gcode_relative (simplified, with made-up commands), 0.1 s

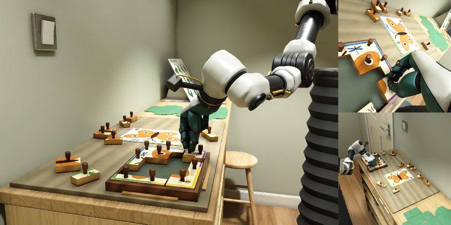R 529 -291 59, 0 -5 -100, -45 -89 4, 4, tips 15 36 124, 24 56 125, 6 54 125, -10 43 56, -22 42 51. Base. Camera 1085 153 277, -72 -67 -19, -68 73 1

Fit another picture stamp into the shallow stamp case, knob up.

G91 G1 X0.0 Y0.0 Z0.0 A0.0 B0.0 C0.0 S5.7
M100 (thumb) 0.0 -2.8 0.1
M100 (index) 0.3 2.5 0.1
M100 (middle) 0.0 2.5 0.0
